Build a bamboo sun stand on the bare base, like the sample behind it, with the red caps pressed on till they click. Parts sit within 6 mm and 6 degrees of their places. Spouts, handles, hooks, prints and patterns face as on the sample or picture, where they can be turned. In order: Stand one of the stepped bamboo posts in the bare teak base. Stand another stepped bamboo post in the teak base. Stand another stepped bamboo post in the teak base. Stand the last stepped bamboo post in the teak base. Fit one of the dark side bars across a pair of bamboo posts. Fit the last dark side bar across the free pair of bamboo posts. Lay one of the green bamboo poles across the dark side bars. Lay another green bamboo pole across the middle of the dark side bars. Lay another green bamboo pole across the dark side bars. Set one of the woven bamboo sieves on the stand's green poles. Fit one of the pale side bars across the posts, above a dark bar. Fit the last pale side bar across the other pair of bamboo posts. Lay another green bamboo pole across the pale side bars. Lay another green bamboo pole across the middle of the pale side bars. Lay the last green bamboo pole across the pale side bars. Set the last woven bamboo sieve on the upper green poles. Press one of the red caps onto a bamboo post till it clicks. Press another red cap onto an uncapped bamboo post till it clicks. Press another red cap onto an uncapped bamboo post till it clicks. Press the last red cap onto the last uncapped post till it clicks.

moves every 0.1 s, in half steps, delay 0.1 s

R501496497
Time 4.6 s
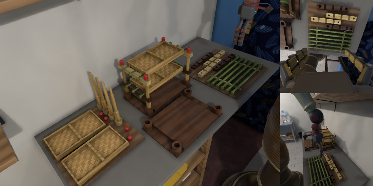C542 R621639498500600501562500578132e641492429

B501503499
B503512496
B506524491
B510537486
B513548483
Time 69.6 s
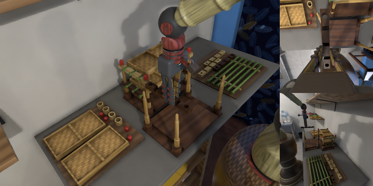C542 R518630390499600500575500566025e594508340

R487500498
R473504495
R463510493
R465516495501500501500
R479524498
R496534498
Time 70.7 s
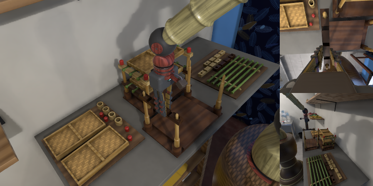C542 R511645389499600501575500566025e582511347

R507592499
R507584499
R506568500500498503500
R503546500
R504528499
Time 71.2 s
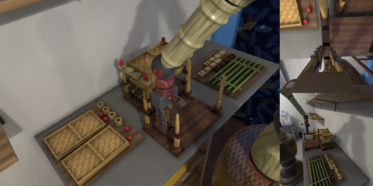C542 R511666389499600501575500567025e570517354

R503510500
hold
hold
R503498500500500500510
R503498500500500500507
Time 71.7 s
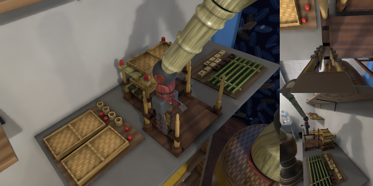C542 R511670389499600501574501567025e567519356

hold
hold
R504494499500500500506
R503478500
R503458500
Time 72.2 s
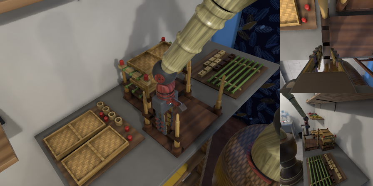C542 R511670389499600500574500567032e567519356

R510438507500504500500
R519430518500508500496
R539444538500514500500
R556464560500520500500
R573486577499526499500
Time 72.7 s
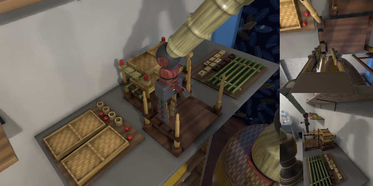C542 R516657394498600501579501562037e577514352

R578496586501530499500
R582504590501532499500
R584508589501532499500
R584510592501532499500
R584512592501530499500
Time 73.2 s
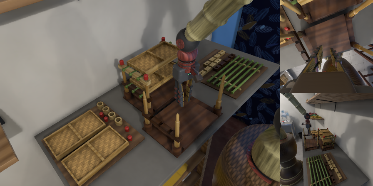C542 R535657416498600500592502539028e581514357

R584512592503530497500
R581514592503530497500
R579514593501532499500
R578514594501532499500
R578514594501532499500
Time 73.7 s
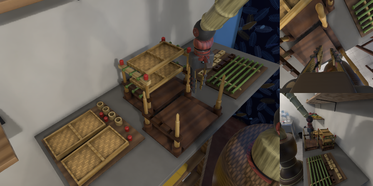C542 R555660439498600500599502514028e583516369

R576516596503530497500
R575516597503530497500
R572516597503530497500
R569516597501532499500
R568518598501532499500
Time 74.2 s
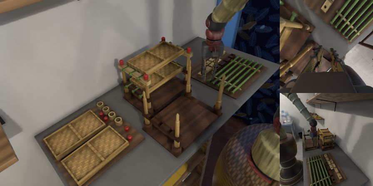C542 R573664463499600500599501487028e587523386

R566518600501532499500
R565518601503530497500
R564516599503530497500
R562516601501530499500
R562518601501532499500
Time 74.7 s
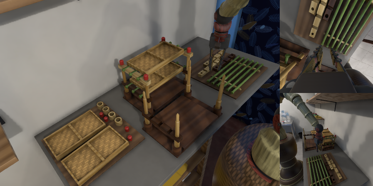C542 R589669488499600500592501462028e593533405

R562520601501532499500
R562520598503530497500
R562520598504530499500
R561524597504530499500
R557530595503530500500
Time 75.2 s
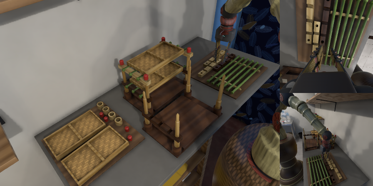C542 R605674513499600500579500438028e600548422

R546538578501526499500
R534546556501520499500
R518544527
R505536509504504499500
R499520499
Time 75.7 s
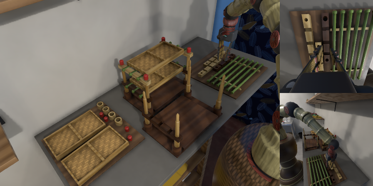C542 R614685529500600500568500426028e606566435

hold
hold
hold
hold
hold
R499496496
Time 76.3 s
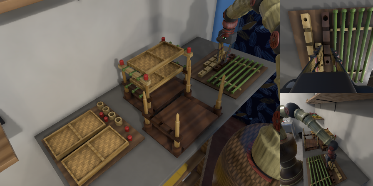C542 R614687529500600501567501426028e605567436

hold
R499496496
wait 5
R502504493
R506512492
R506516492
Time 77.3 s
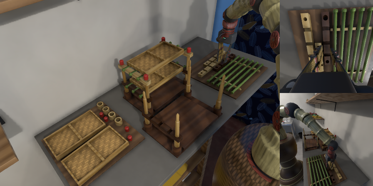C542 R614687529500600501567501426028e605567436

R502512496
R497504500
R496498501
R494498503
R494496503
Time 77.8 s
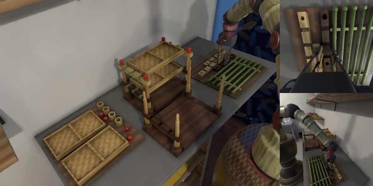C542 R614690528500600501567501426028e606569436

R499496499
R503496492
R505498490
R503500494
R500506497
